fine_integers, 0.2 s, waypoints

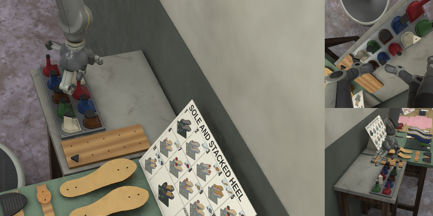R 510 -98 143, 0 -1 -100, 54 84 0, 28, tips 0 -27 158, 30 125 157, 0 25 160, -30 124 157. Base. Camera 401 -1342 1437, 22 64 -74, 97 -20 12
51013,-9843,14305,8841,30076,-99,2820,0,-2692,15812,3034,12457,15668,0,2459,15999,-3034,12438,15665,0,0,0

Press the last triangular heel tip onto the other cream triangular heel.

51009,-14942,13305,9496,29878,-102,2764,0,-2645,15732,3034,12415,15729,0,2472,15991,-3034,12442,15660,-14,0,-5
